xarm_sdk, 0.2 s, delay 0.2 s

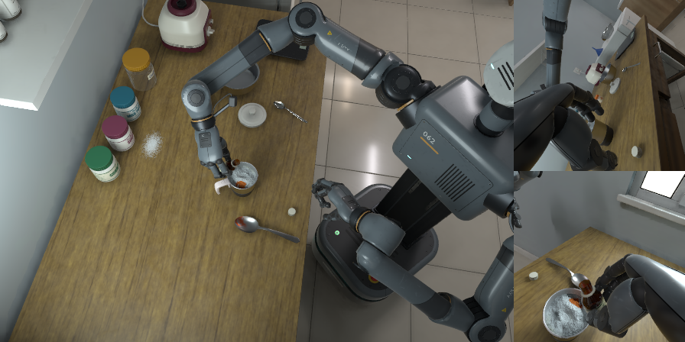R 523 -374 908, -26 23 -94, 63 78 1, 24, tips 17 26 123, 25 68 124, 6 65 125, -14 43 56. L 370 -127 904, 28 -41 -87, 28 90 -33, 59, tips 16 -9 123, 27 -85 125, 6 -85 124, -13 -40 66. Camera 783 83 1920, -28 -35 -89, -81 58 3
right.set_servo_cartesian([522.7, -374.0, 908.3, 179.2, -20.5, 141.2])
right.set_gripper_position(212)
right.move_thumb(16.6, 26.4, 123.2)
right.move_index(25.5, 68.2, 124.4)
right.move_middle(5.6, 65.5, 124.9)
right.move_ring(-13.6, 43.0, 56.4)
left.set_servo_cartesian([370.2, -127.0, 904.0, -158.9, 21.6, 171.0])
left.set_gripper_position(526)
left.move_thumb(16.3, -8.9, 123.2)
left.move_index(27.0, -84.8, 124.7)
left.move_middle(5.6, -84.7, 124.4)
left.move_ring(-13.1, -40.4, 66.2)

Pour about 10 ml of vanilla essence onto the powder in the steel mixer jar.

right.set_servo_cartesian([508.2, -377.5, 909.4, 178.7, -23.2, 140.9])
right.set_gripper_position(83)
right.move_thumb(20.9, 61.2, 109.3)
right.move_index(24.5, 50.4, 119.0)
right.move_middle(5.6, 47.3, 116.8)
right.move_ring(-13.5, 43.0, 56.3)
left.set_servo_cartesian([370.1, -127.0, 904.1, -158.9, 21.6, 171.0])
left.set_gripper_position(527)
left.move_thumb(16.4, -8.9, 123.2)
left.move_index(26.9, -85.4, 124.8)
left.move_ring(-13.3, -40.7, 66.0)
